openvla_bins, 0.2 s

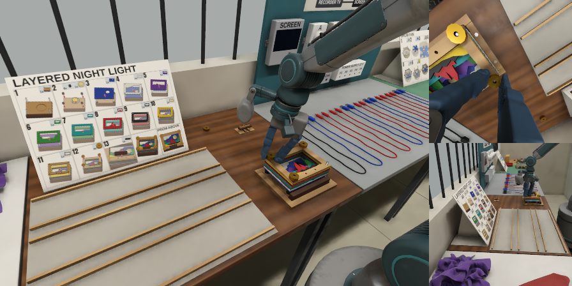R 151 32 685, -17 77 61, -92 -35 18, 22. Base. Camera 503, 5 -81 -59

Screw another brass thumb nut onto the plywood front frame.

131 126 131 125 196 176 0 128 128 128
